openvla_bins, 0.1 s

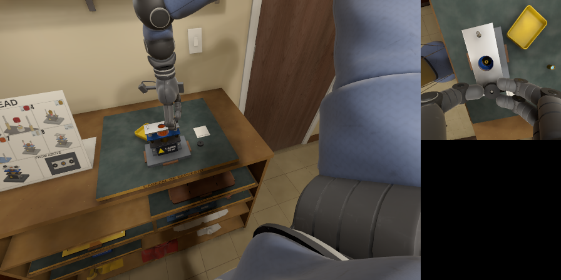R -133 -65 668, 0 71 71, -6 -71 71, 20, tips 0 -23 158, 15 19 160, -15 20 159. Base. Camera 588, 0 -71 -70

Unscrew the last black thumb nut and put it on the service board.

128 128 128 128 153 153 48 128 128 128 128 128 128 128 128 128 128 128 128
